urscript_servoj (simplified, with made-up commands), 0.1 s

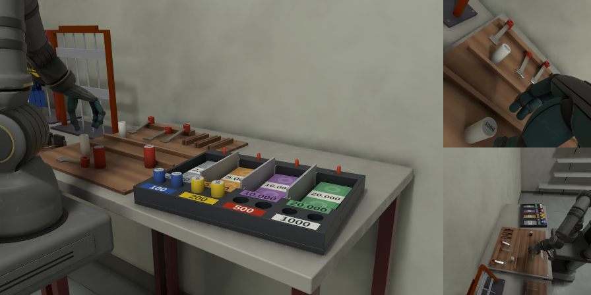R joints 50 4 102 125 -51 48 93, 358 233 80, -1 -1 -100, 99 -15 -1, 34, tips 13 16 104, 18 62 105, 3 63 106. Torso joints 441. Base. Camera -234 -670 324, 76 59 -29, 61 -79 -1
servoj([0.8669, 0.0725, 1.7795, 2.1861, -0.8875, 0.8452, 1.6185])
rq_move(148)
set_thumb([0.013, 0.016, 0.104])
set_index([0.018, 0.062, 0.105])
set_middle([0.003, 0.063, 0.106])
set_torso([0.441])
set_base([0.000, 0.000, 0.0000])

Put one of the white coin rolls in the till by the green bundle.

servoj([0.8647, -0.1203, 1.7527, 2.1685, -0.6858, 0.7349, 1.5275])
rq_move(147)
set_index([0.018, 0.063, 0.105])
set_base([0.000, 0.000, -0.0001])
